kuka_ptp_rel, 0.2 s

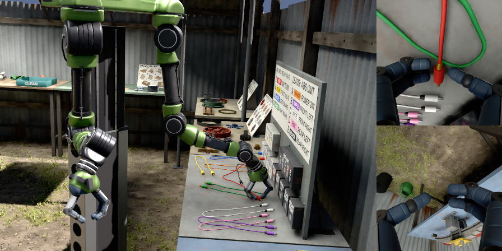R joints 26 -16 124 -34 -83 -104, 369 -419 194, 26 -4 -97, 17 99 0, 24, tips 0 -21 130, 12 20 130, -12 20 130. L joints 37 0 76 -10 -36 -152, 443 477 1, 13 -8 -99, 56 83 1, 24, tips 0 21 129, 12 -20 130, -12 -20 131. Torso joints 821. Base. Camera 1263 -1083 766, -61 76 -24, 77 64 5

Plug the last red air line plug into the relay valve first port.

R: GRIP(24.2)
L: GRIP(17.1)
L: SET_thumb({thumb_x 0.0, thumb_y -4.0, thumb_z -0.7})
L: SET_index({index_x 0.0, index_y 4.4, index_z 0.3})
L: SET_middle({middle_x 0.0, middle_y 4.4, middle_z -0.1})
